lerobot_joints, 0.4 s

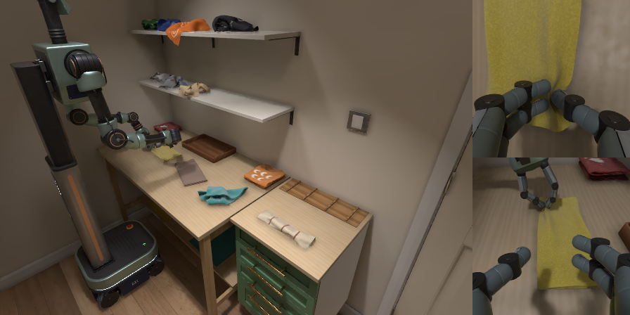R joints -2 9 82 68 -79 -9, 420 -100 122, 11 84 -53, 99 -9 6, 44, tips 0 -31 146, 12 30 147, -12 30 147. L joints -8 -8 87 12 -64 -10, 429 115 29, 28 -30 -91, -95 3 -30, 1, tips 0 9 143, 12 -9 145, -12 -10 145. Torso joints 878. Base. Camera -255 -1495 816, 60 65 -48, 72 -69 -3
{"right_j1.pos": -2.4, "right_j2.pos": 8.6, "right_j3.pos": 82.3, "right_j4.pos": 67.9, "right_j5.pos": -79.3, "right_j6.pos": -9.5, "right_grip.pos": 35, "right_thumb_x.pos": 0.0, "right_thumb_y.pos": -31.1, "right_thumb_z.pos": 145.8, "right_index_x.pos": 11.5, "right_index_y.pos": 30.5, "right_index_z.pos": 147.0, "right_middle_x.pos": -11.5, "right_middle_y.pos": 30.2, "right_middle_z.pos": 146.5, "left_j1.pos": -7.6, "left_j2.pos": -8.0, "left_j3.pos": 87.2, "left_j4.pos": 11.5, "left_j5.pos": -63.9, "left_j6.pos": -10.3, "left_grip.pos": 1, "left_thumb_x.pos": 0.0, "left_thumb_y.pos": 8.9, "left_thumb_z.pos": 143.2, "left_index_x.pos": 11.5, "left_index_y.pos": -8.5, "left_index_z.pos": 144.7, "left_middle_x.pos": -11.5, "left_middle_y.pos": -9.5, "left_middle_z.pos": 145.4, "t1.pos": 878.3, "forward.pos": 0.0, "left.pos": 0.0, "turn_left.pos": 0.0}

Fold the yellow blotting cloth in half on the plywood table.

{"right_j1.pos": -2.4, "right_j2.pos": 8.6, "right_j3.pos": 82.3, "right_j4.pos": 67.9, "right_j5.pos": -79.3, "right_j6.pos": -9.5, "right_grip.pos": 35, "right_thumb_x.pos": 0.0, "right_thumb_y.pos": -31.1, "right_thumb_z.pos": 145.8, "right_index_x.pos": 11.5, "right_index_y.pos": 30.0, "right_index_z.pos": 146.9, "right_middle_x.pos": -11.5, "right_middle_y.pos": 29.6, "right_middle_z.pos": 146.5, "left_j1.pos": -7.0, "left_j2.pos": -8.4, "left_j3.pos": 89.2, "left_j4.pos": 10.8, "left_j5.pos": -66.5, "left_j6.pos": -9.6, "left_grip.pos": 0, "left_thumb_x.pos": 0.0, "left_thumb_y.pos": 2.2, "left_thumb_z.pos": 140.2, "left_index_x.pos": 11.5, "left_index_y.pos": -3.5, "left_index_z.pos": 142.7, "left_middle_x.pos": -11.5, "left_middle_y.pos": -3.3, "left_middle_z.pos": 143.2, "t1.pos": 878.3, "forward.pos": 0.0, "left.pos": -0.3, "turn_left.pos": 0.0}
